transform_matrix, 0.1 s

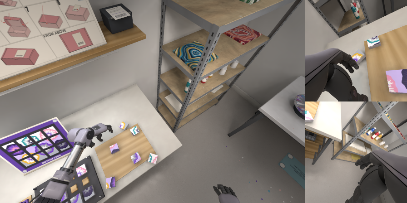R 213 -319 182, 0 -16 -99, 98 18 -3, 96, tips 15 -12 123, 26 105 124, 5 106 125, -16 106 122, -40 102 103. L 427 383 84, -7 -6 -100, -91 41 4, 65, tips 14 -7 124, 24 -86 126, 5 -86 126, -11 -40 66, -27 -38 59. Base. Camera 228 14 956, 52 11 -85, 21 -98 0
right matrix: -0.183 0.983 0.001 0.213 0.970 0.180 -0.164 -0.319 -0.161 -0.029 -0.987 0.182; gripper: 0.096; thumb: 0.015 -0.012 0.123; index: 0.026 0.105 0.124; middle: 0.005 0.106 0.125; ring: -0.016 0.106 0.122; little: -0.040 0.102 0.103
left matrix: -0.409 -0.910 -0.070 0.427 -0.909 0.413 -0.061 0.383 0.084 0.039 -0.996 0.084; gripper: 0.065; thumb: 0.014 -0.007 0.124; index: 0.024 -0.086 0.126; middle: 0.005 -0.086 0.126; ring: -0.011 -0.040 0.066; little: -0.027 -0.038 0.059
base: 0.000 0.000 0.000

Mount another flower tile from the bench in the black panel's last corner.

right matrix: -0.183 0.983 0.001 0.213 0.970 0.181 -0.161 -0.319 -0.158 -0.029 -0.987 0.182
left matrix: -0.360 -0.930 -0.076 0.481 -0.929 0.365 -0.066 0.350 0.089 0.046 -0.995 0.084; thumb: 0.015 -0.007 0.124; index: 0.024 -0.087 0.126; middle: 0.005 -0.087 0.126
